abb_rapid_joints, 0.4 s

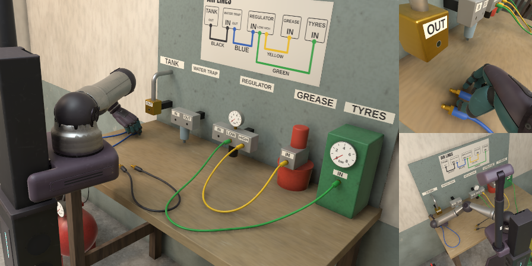R joints -40 89 56 43 81 -94 -14, 528 465 15, 40 12 -91, 28 -96 -1, 16, tips 15 25 124, 15 69 125, 6 43 74, -10 40 66, -21 39 60. Torso joints 705. Base. Camera -359 -1001 684, 61 70 -36, 77 -64 6
MoveAbsJ [-39.9,89.1,56.4,42.9,80.8,-94.1,-14.4], vmax, fine, tool0;
g_MoveTo 15.7;
Set_thumb [15.1,25.4,124.0];
Set_index [15.4,68.8,125.3];
Set_middle [6.0,43.3,73.9];
Set_ring [-9.8,40.1,65.9];
Set_little [-21.2,38.9,59.6];
Set_torso [705.2];
Set_base [0.0,0.0,0.0];

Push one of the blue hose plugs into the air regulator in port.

MoveAbsJ [-40.0,89.3,56.4,42.7,80.8,-94.0,-14.4], vmax, fine, tool0;
g_MoveTo 0.0;
Set_thumb [16.4,35.9,121.9];
Set_index [16.7,57.8,123.3];
Set_middle [6.0,43.3,70.9];
Set_ring [-9.9,40.1,62.9];
Set_little [-20.2,38.9,56.6];
Set_base [0.1,0.0,0.0];
